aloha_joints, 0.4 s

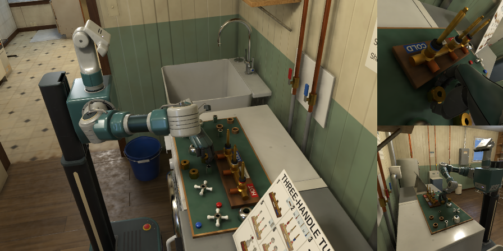R joints 106 29 -118 120 -106 98 -27, 453 -109 35, 0 1 -100, 47 -88 -1, 32, tips 15 22 124, 23 68 125, 7 70 125, -10 40 65, -21 39 59. Torso joints 639. Base. Camera 296 -1163 903, 8 83 -55, 99 -13 -6
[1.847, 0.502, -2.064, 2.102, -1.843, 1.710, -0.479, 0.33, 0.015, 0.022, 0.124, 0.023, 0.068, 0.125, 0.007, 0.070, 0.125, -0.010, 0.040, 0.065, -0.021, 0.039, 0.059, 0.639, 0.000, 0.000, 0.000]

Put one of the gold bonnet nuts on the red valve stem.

[1.882, 0.517, -2.042, 2.118, -1.817, 1.724, -0.512, 0.16, 0.017, 0.044, 0.118, 0.023, 0.057, 0.122, 0.006, 0.059, 0.121, -0.010, 0.040, 0.061, -0.020, 0.040, 0.055, 0.639, 0.000, 0.000, 0.000]
